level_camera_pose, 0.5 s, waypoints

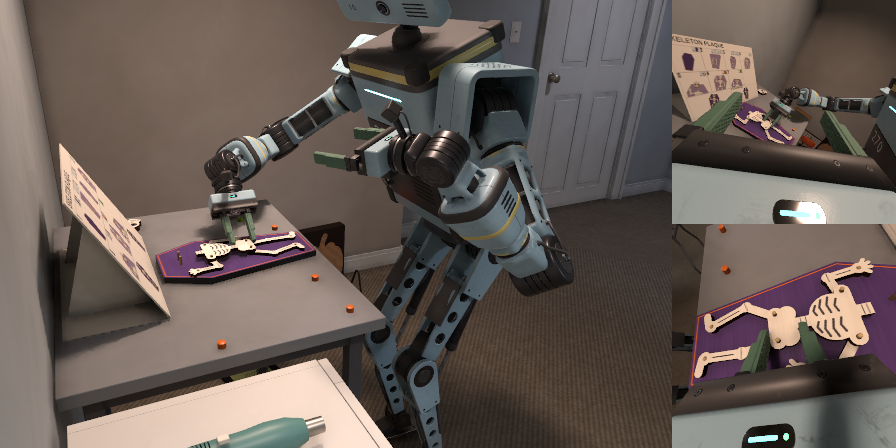R -216 557 1230, 32 66 -68, -90 0 -43, 40. L 15 260 996, -78 7 62, 60 -19 78, 110. Base. Camera 598, 1 39 92, 100 -2 0
R446639557532566432410500457040 L504565499422507562560481578110 B500500500

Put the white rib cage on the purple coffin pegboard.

R446640557532565432410500457055
